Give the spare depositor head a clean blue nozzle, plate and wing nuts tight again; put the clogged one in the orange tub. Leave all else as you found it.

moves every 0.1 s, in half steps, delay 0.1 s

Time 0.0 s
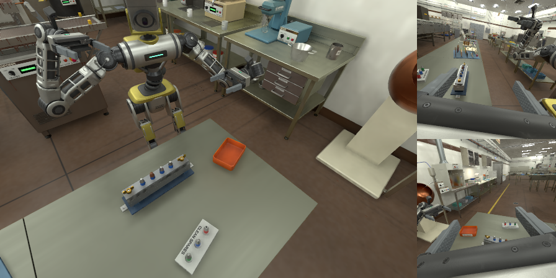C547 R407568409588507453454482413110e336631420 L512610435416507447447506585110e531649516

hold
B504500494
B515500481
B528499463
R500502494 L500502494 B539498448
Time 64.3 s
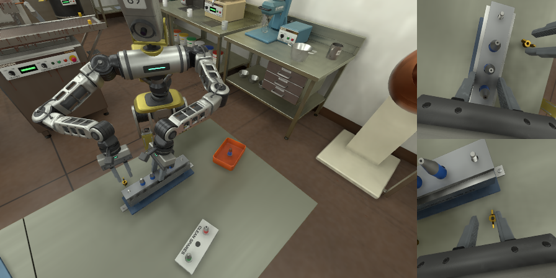C547 R419672356519594472417500444034e343631399 L453663355476595480436500576043e512613421

hold
L500502500500498500521
hold
hold
hold
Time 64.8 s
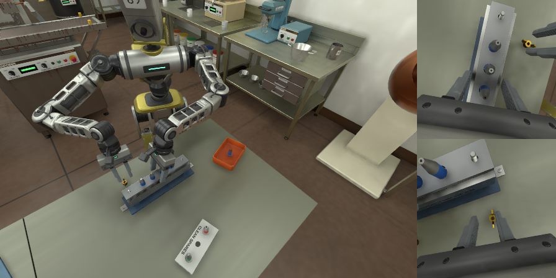C547 R419672356519594472417500444034e343631399 L453664355477595480435500576064e512613421

L500498502
L500490502
L500480500
L500466500
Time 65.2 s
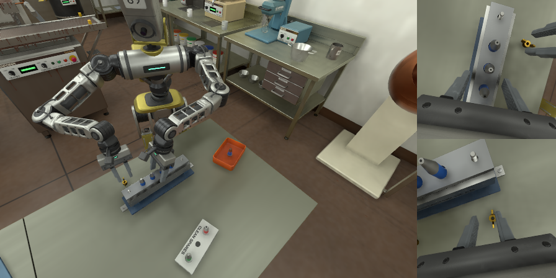C547 R419672356519594472417500444034e343631399 L453662355477595480435500576064e512613421

L501454504500496500500
L501452512500490500500
L502458518498484500500
L504472524498476500500
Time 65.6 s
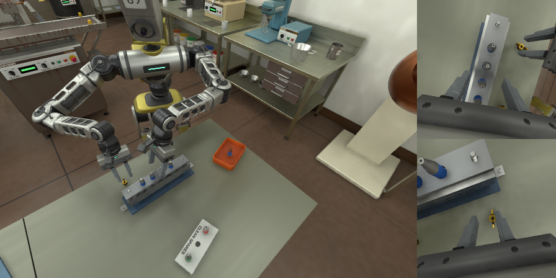C547 R419672356519594472417500444034e343631399 L453653356478595479431500572064e513608421

L503484530500470500500
L505494536500466500500
L505500538500464500500
L505506538500464500500
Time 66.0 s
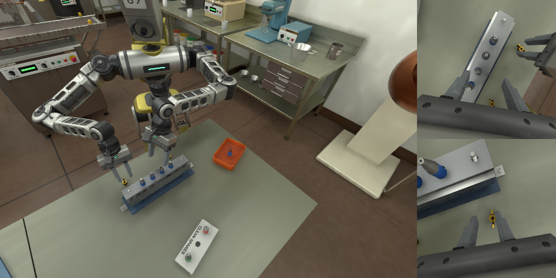C547 R419672356519594472417500444034e343631399 L454650363483595473416501554064e519605423

L505510538498464500470
L505514538498464500500
L505516538500464500500
L505520538500464500500
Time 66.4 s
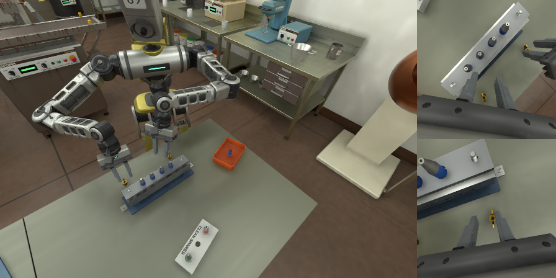C547 R419672356519594472417500444034e343631399 L455652372491594468404501529034e523605425

L505524538500464500500
L508530539500464500500
L506536540500464502500
R496500499 L506546540500464500500
